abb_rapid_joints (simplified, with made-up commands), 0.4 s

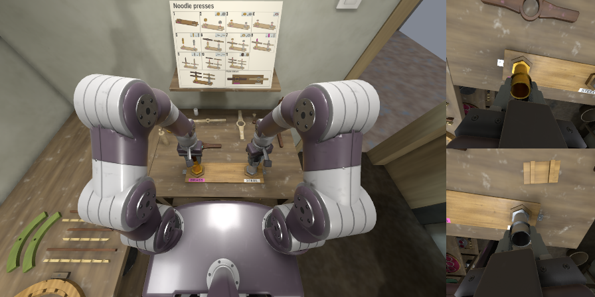R joints -8 4 31 116 0 29 -10, 347 -146 134, -1 0 -100, 31 -95 0, 38. L joints -11 9 24 120 0 28 10, 349 134 133, -1 0 -100, -2 -100 0, 38. Torso joints 647. Base. Head 0 57. Camera 11 1 750, 55 0 -84, 0 -100 0
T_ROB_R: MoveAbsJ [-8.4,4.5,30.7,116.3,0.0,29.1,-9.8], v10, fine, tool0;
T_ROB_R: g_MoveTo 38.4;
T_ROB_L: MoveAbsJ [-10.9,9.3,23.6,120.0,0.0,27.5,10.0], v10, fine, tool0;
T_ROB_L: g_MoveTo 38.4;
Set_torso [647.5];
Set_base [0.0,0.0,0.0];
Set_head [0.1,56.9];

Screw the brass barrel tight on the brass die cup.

T_ROB_R: MoveAbsJ [-8.4,4.5,30.8,116.2,0.2,28.7,41.5], v10, fine, tool0;
T_ROB_R: g_MoveTo 32.5;
T_ROB_L: MoveAbsJ [-10.6,9.1,24.1,119.9,0.8,26.9,-42.6], v10, fine, tool0;
T_ROB_L: g_MoveTo 32.5;
Set_base [-0.1,0.0,0.0];
Set_head [-0.1,56.9];
